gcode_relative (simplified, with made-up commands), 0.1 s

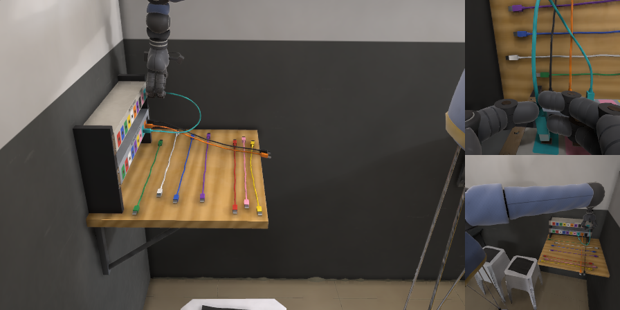R 860 -797 1062, 9 -13 -99, 9 99 -12, 3, tips 0 -16 159, 15 4 160, -15 16 161. Base. Camera 593 594 1557, 0 -88 -47, -100 -1 1

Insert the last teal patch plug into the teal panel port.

G91 G1 X0.8 Y1.2 Z-1.2 A-1.4 B0.2 C0.5 S0.0
